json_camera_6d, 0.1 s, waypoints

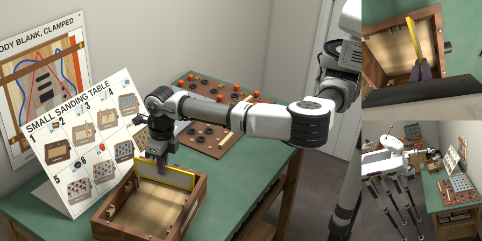R -51 137 1182, 0 83 56, 40 -52 76, 5. Base. Camera 1758, 0 -82 -57
{"arm": {"position": [-0.051, 0.137, 1.182], "rotation": [-0.918, -0.222, 0.329, 0.397, -0.517, 0.758], "gripper": 0.005}, "base": [0.000, 0.000, 0.000]}

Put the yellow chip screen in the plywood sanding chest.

{"arm": {"position": [-0.051, 0.141, 1.185], "rotation": [-0.918, -0.222, 0.329, 0.397, -0.516, 0.759], "gripper": 0.000}, "base": [-0.001, 0.000, 0.000]}
